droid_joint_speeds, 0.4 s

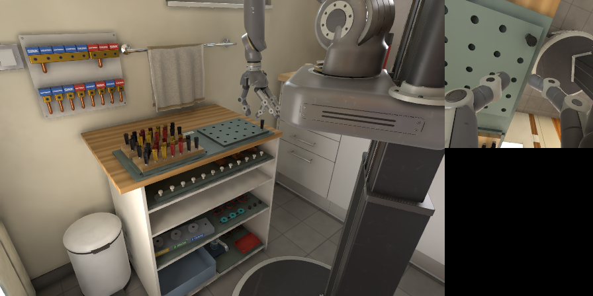R joints 29 47 -24 110 21 38 111, 376 -378 116, -5 2 -100, -97 25 5, 25, tips 0 -25 176, 30 123 159, 0 24 179, -30 124 157. Torso joints 871. Base. Camera 63 660 485, 36 -82 -45, -91 -40 1

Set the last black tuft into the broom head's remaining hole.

[0.26, 0.11, 0.03, -0.11, 0.02, -0.04, -0.23, 0.83, 0.000, 0.000, 0.000, 0.000, 0.000, 0.000, 0.000, 0.000, 0.000, 0.000, 0.000, 0.000, 0.000, 0.000, 0.000, 0.000]
